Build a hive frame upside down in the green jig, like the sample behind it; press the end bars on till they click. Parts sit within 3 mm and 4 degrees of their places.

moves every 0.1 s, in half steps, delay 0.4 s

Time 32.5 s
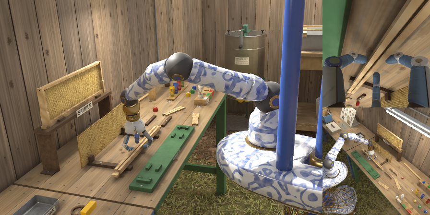C521 R466677609506599516407500536046t500468633i527515633m473516633e511574548

hold
Rt500504500i496497500m504497500
R500500500
Ri495498500m504497500
Rt500505500i495498500m504498500
Rt500506500i495498500m504498500
Rt500500499i496497500m504498500
Ri495496500m499500500
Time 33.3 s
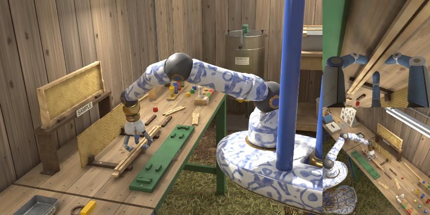C521 R466677609506599516407500536039t500472633i524513633m476514633e511574548

Rt500502498i498497498m502498498
Rt500506497i496497496m505496496
R502500501t500509496i494495494m509494494
Ri493495495m508495496
Rt500509497i494494496m506494497
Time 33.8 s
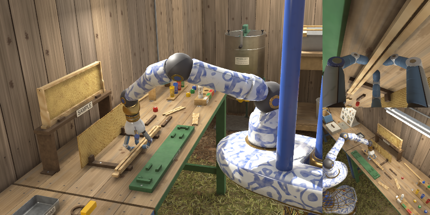C521 R466677609506599516407500536033t500472633i518511634m479513633e511574548

Rm503494498
Rt500508497i497494497
hold
hold
R498498499i498493497m502493497
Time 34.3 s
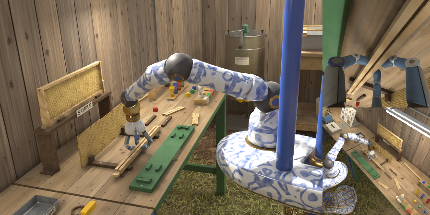C521 R466677609506599516407500536027t500474633i515512631m484512631e511574548

R498494499
R500482500
R503472499e507486492
R514464496t500508496i499492498m501492498e513476487
R526458492e520462483
R545458483e528450478
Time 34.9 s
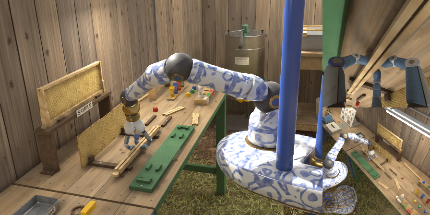C521 R466676609506599516407500536027t500474633i515511631m484512631e512573548

R564468477e536444472
R576480472e541444471
R584490468e543448472
R579498471e537458476
R567506475i500492498m500493498e526472483
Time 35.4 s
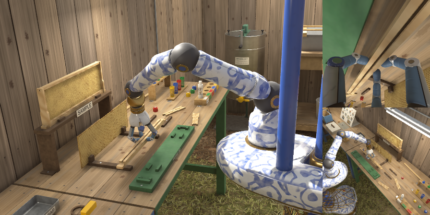C521 R473667606506599516406500535027t500473633i515511631m484511631e516565544

R545514485e513486492
R526518492e503498497
R512516495e496504499
R503512497e496506501
Re497504501
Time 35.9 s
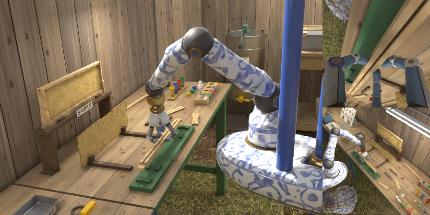C521 R493666599506599516406499535027t500473633i515511631m484511631e526552538

hold
hold
hold
hold
R499504502
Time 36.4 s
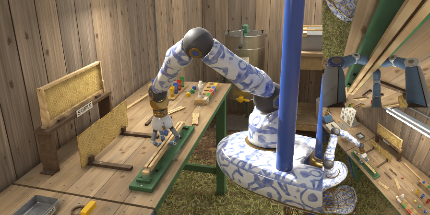C521 R495669598506598516406500535027t500473633i515511632m484511631e526553538

R499508502499500502500
R500514500
R500518500499502502500
R500518500
R500516500
R500514500
R500514500t500510495
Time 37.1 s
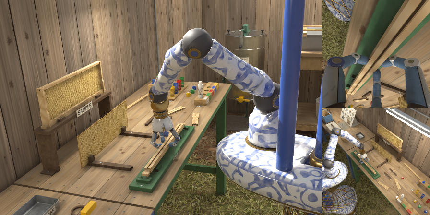C521 R495672598505599516407499536027t500473633i515511632m484511631e525553539

R500510500
R500506500
hold
hold
hold
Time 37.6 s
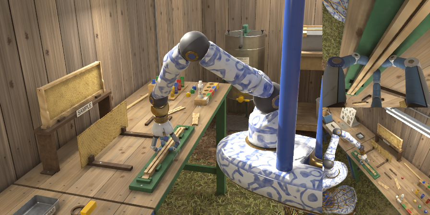C521 R495676598505599516407499536027t500473633i515511632m484511631e523556540

R500500500
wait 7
Rt500507497i499496499m501496499
Rt500502499i500498500m500499500
Rt500499500i501500500m499500500
Rt500498500i502501500m498501500
Rt500498500i502501500m498501500
Rt500498500i503501500m497501500
Rt500495500i508504500m493503500
Rt500495502i509504501m492504501
Rt500498500i508503500m493503501
Rt500501499i505502500m495502501
hold
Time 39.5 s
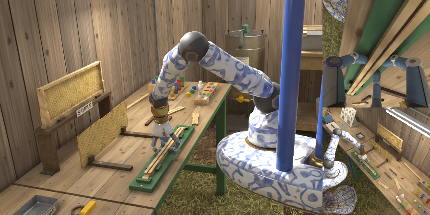C521 R495676598505599516407499536033t500470633i518512632m482512631e523556540

R500498500i502500501
R500494500t500501500
R502484501
R503472505
R506462521501498503500
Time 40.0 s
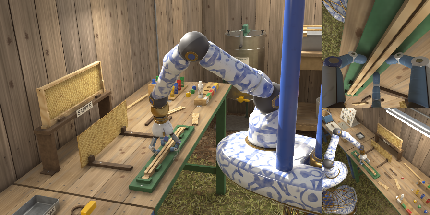C521 R495676598505599516407499536047t500468632i527516632m473516632e523556540

R509460539503498505500
R516466562504498508500
R522472583506494508500
R526480597505494510500
R528486603505494510500e512488573
